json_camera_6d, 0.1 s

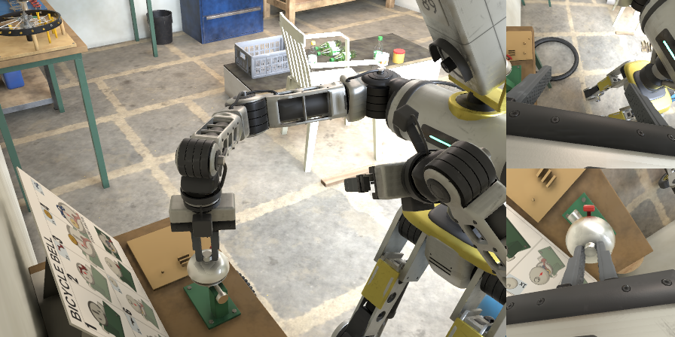R -85 157 914, 2 83 55, 100 -4 3, 19. L 210 19 779, -14 6 99, 98 -11 14, 110. Camera 1621, -1 -83 -56
{"right": {"position": [-0.085, 0.157, 0.914], "rotation": [-0.044, -0.551, 0.833, 0.999, -0.037, 0.028], "gripper": 0.019}, "left": {"position": [0.210, 0.019, 0.779], "rotation": [-0.119, -0.992, 0.043, 0.983, -0.112, 0.142], "gripper": 0.110}}

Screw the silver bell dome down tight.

{"right": {"position": [-0.086, 0.156, 0.915], "rotation": [-0.052, -0.551, 0.833, 0.999, -0.041, 0.035], "gripper": 0.034}, "left": {"position": [0.210, 0.019, 0.780], "rotation": [-0.119, -0.992, 0.043, 0.983, -0.112, 0.142], "gripper": 0.110}}
